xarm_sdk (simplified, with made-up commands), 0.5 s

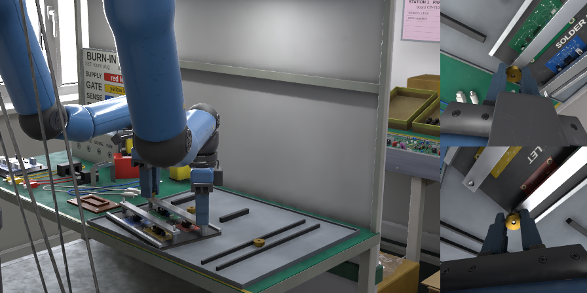R 468 37 56, 0 0 -100, 71 70 0, 24. L 510 267 57, 0 0 -100, -95 -30 0, 24. Base. Camera -534 -978 572, 70 67 -24, 69 -72 0
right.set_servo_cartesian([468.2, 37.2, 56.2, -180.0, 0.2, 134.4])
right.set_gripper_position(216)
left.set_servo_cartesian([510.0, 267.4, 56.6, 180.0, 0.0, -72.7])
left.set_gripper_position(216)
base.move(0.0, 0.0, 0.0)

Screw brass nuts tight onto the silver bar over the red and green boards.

right.set_servo_cartesian([468.4, 36.3, 55.8, -180.0, 0.2, 98.3])
right.set_gripper_position(162)
left.set_servo_cartesian([509.3, 267.5, 56.2, 179.9, 0.0, -108.4])
left.set_gripper_position(162)
base.move(0.0, 0.1, 0.0)
